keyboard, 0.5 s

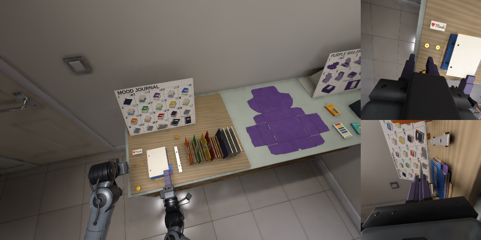R -71 809 119, -21 6 98, 6 100 -5, 3. L -279 742 130, -5 97 25, 98 0 21, 30. Base. Head 0 62. Camera 1689, 0 88 47, 100 0 0

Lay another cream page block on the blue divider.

R> f26 x2
